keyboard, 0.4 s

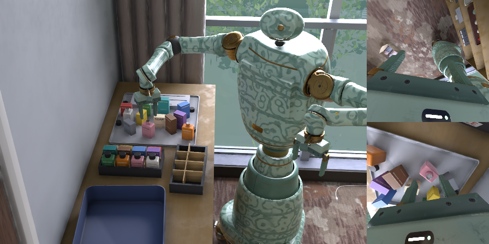R -161 1227 1826, 0 100 0, -92 0 -40, 54. L 456 1135 1361, 0 100 0, -65 0 76, 110. Base. Camera 1352, 0 57 82, 100 0 0

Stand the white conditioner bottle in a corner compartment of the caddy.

R> a45 r2 w45 e17
